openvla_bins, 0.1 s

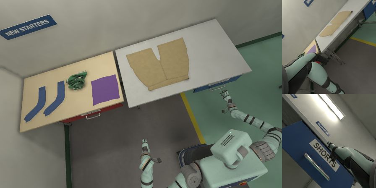R 770 -4 1291, -15 -58 80, -25 -76 -60, 0, tips 54 80 67, 19 68 88, 4 70 93. L 44 383 982, 14 37 92, 27 88 -39, 81, tips 13 10 103, 18 -89 104, 3 -90 105. Base. Camera 1986, -14 -36 -92

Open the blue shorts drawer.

127 126 129 128 128 128 0 128 128 128 128 128 128 128 128 128 128 128 128 128 128 128 255 128 128 128 128 128 128 128 128 128 128 128 128
